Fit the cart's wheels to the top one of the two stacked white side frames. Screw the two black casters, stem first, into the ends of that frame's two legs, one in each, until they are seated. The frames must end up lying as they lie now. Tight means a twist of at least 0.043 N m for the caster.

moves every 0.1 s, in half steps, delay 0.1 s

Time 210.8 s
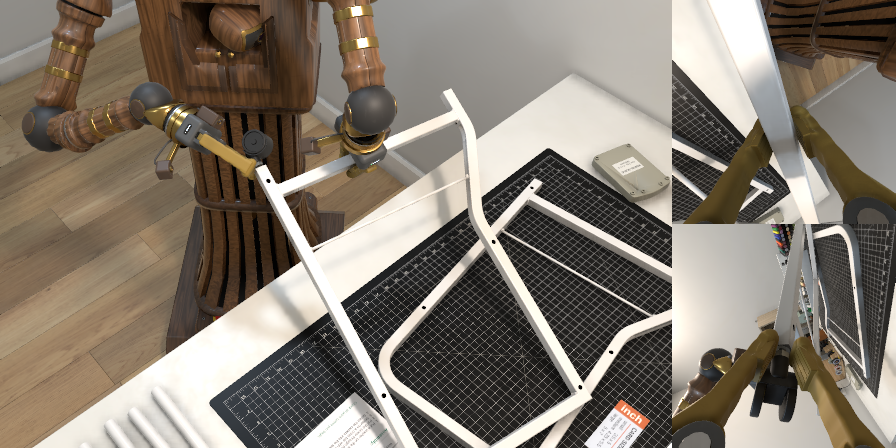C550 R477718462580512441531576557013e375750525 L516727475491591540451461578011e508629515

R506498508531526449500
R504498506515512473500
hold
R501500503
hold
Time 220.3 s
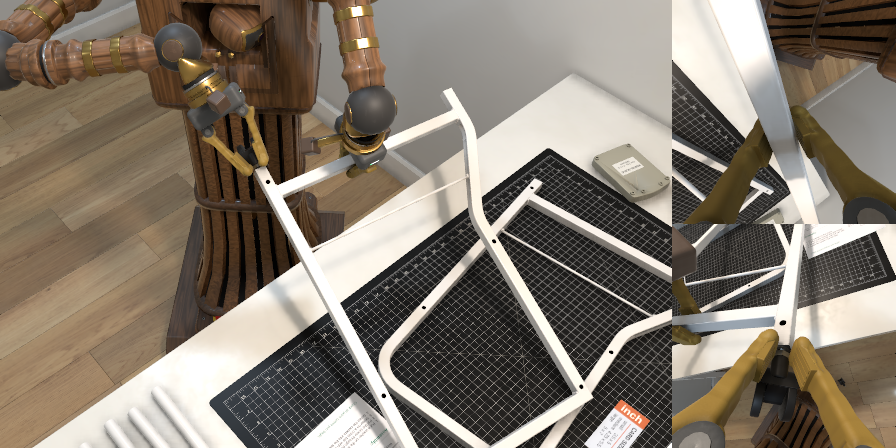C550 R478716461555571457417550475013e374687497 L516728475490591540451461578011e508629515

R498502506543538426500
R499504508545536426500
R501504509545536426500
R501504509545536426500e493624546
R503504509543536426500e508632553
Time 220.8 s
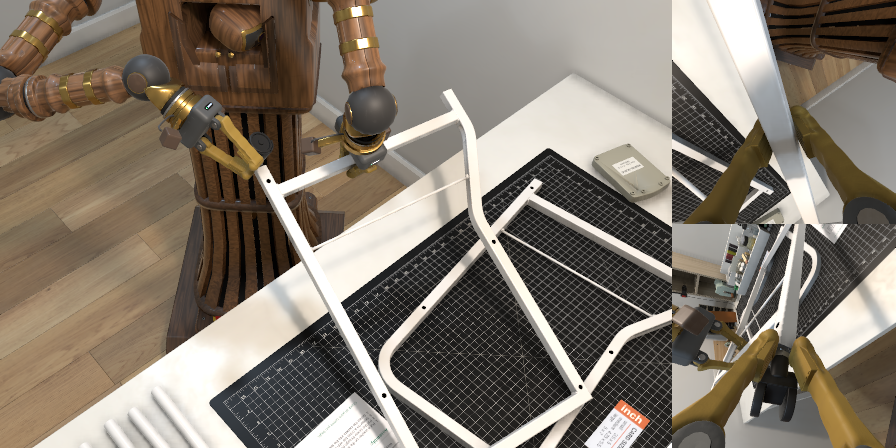C550 R477717461578547458457588519013e364710504 L516728475490591540451461578011e508629515

R503502509543536426500e526638563
R505502510545536426500
R507502511545536426500
R509500511545536426500
R509500511541534431518
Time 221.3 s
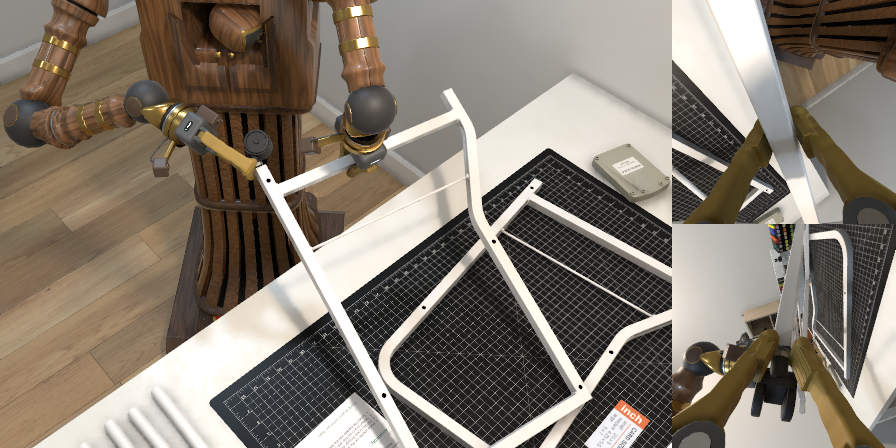C550 R477718461582517445519582553012e370742520 L516727475491591540451461578011e508629515

R508498509528524452500
R504500506514514475500
hold
hold
hold
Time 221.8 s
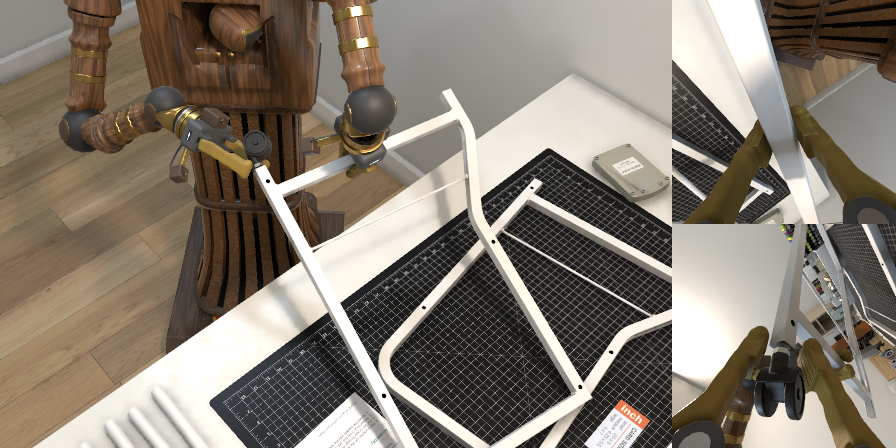C550 R478718462575502434553559561030e385759535 L516727475490591539450461578011e508629515

R501496503479482533500
R501494503459464567500
R495492496445454592500
R493494496444452595500
R496492499443452597500e444300394
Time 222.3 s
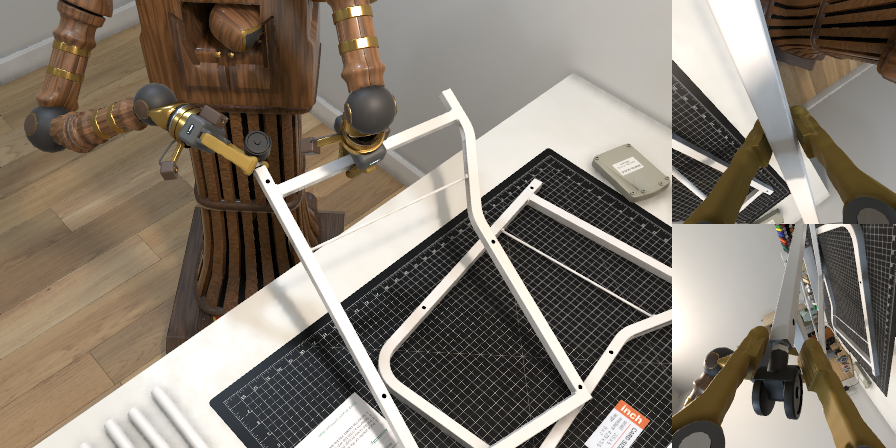C550 R478718462582515445521582554030e371743520 L516727475490591539450461578011e508629515

R497490501443452597500e477312415
R499490502443452597500e512330430
R501490503443450597500e533346443 L501496504500500500500
R503492505443450597500
R504494508444450595500
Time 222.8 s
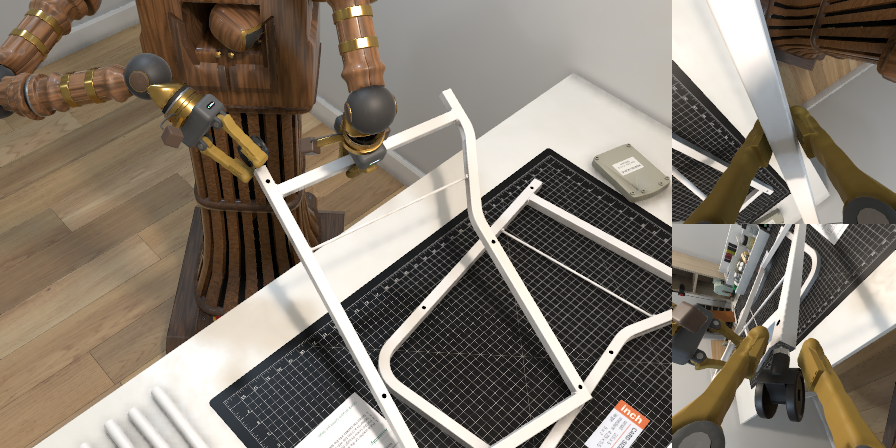C550 R478716461573554459444582507030e366703501 L516727475490591539451461578011e508629515

R504494508444452595500
R506496506444452595500
R506496506443452597500
R504496506448456590500e590424495
R502496507463470564500
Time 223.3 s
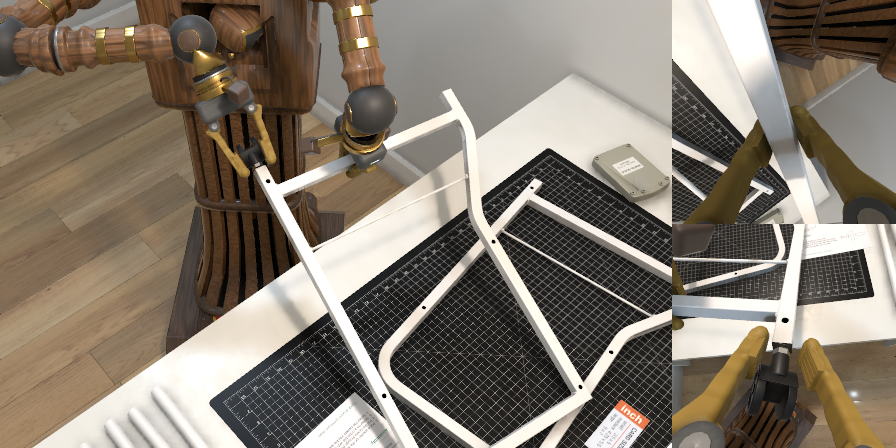C550 R479716461539578451412516455030e383675496 L516727475490591539451461578011e508629515

hold
hold
hold
hold
R503498505501500498492
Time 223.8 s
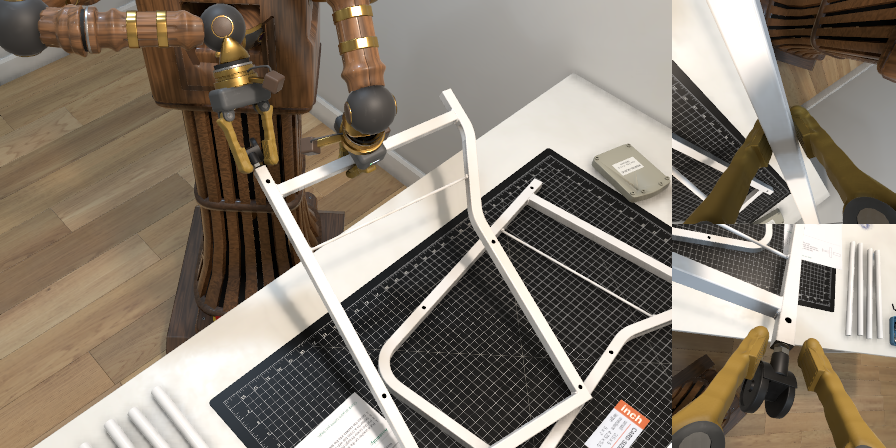C550 R479715462524578442419483443030e391668496 L516727475490591539451461578011e508629515

R503498505501500498479
hold
hold
hold
R499500504501502496500
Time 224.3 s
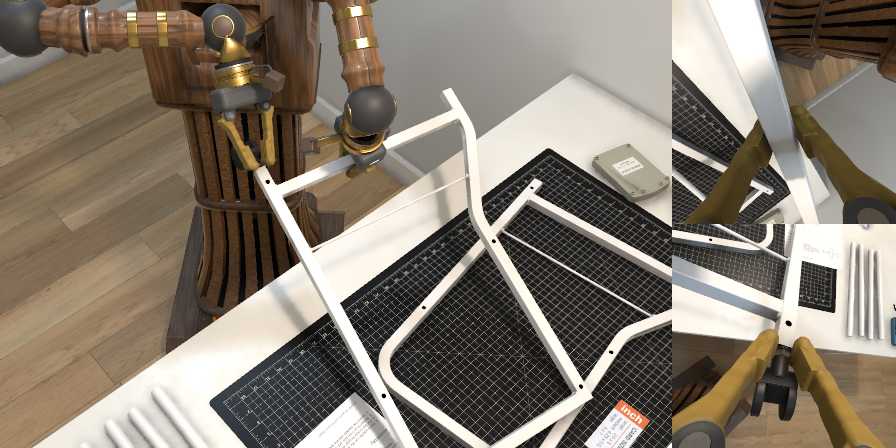C550 R480715462525578442419484443013e391668496 L516728475490591540451461578011e508629515

R497500503514512475496
R495500503529524450504
R495500503541534433500
R495500503545538426500
R497500503545538426500
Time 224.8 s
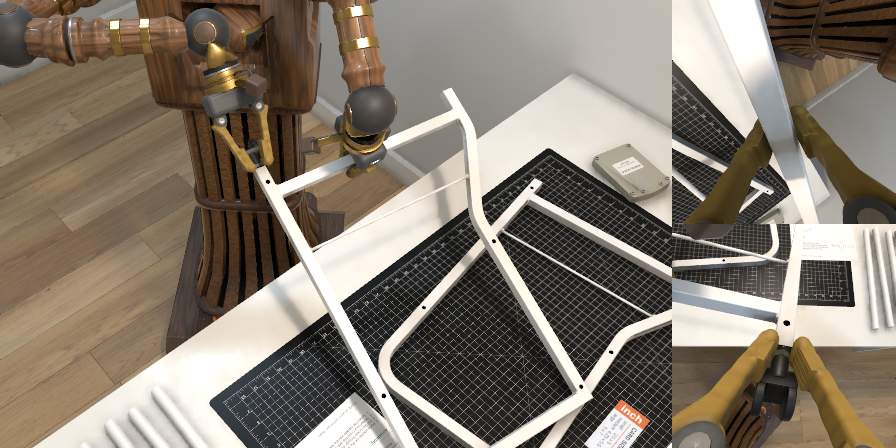C550 R479715461538578449412512453013e384674496 L516728475490591540451461578011e508629515

R497502503545538426500e437602511 Le502524473
R496502505545538426500
R496502505545538426500
R498504506543538426500
R499504508542536428500
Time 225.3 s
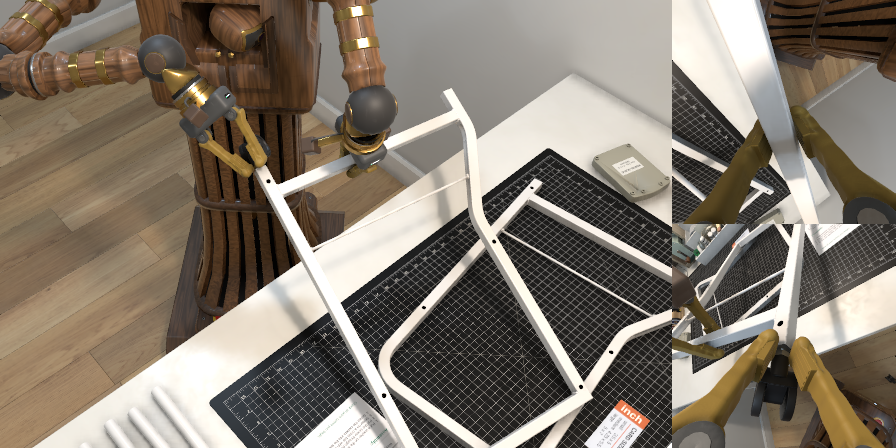C550 R478716461566563459429570493013e369694499 L516728475490591540451461578011e508629515

R499504508544536428500e477620539
R501504509545536426500
R503504509545536426500
R503504509545536426500
R505502510545536426500
